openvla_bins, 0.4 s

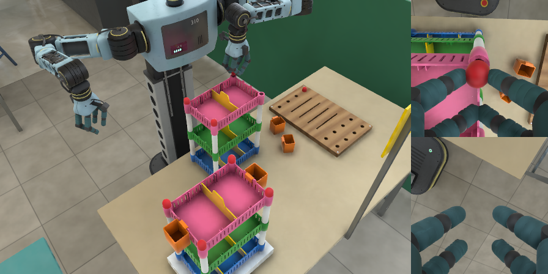R -377 -40 1173, 5 67 74, -40 69 -60, 23, tips 19 -20 131, 19 20 131, -19 20 131, -19 -20 131. L 120 -254 1304, 6 67 74, 76 -51 40, 15, tips 19 13 130, 19 -18 131, -19 -6 127, -19 4 127. Base. Camera 1144, -5 -68 -74

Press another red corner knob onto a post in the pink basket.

128 128 128 128 128 128 54 128 128 128 128 128 128 128 128 128 128 128 128 129 141 142 128 128 128 2 128 129 129 128 129 127 128 128 128 128 128 128 128 128 128
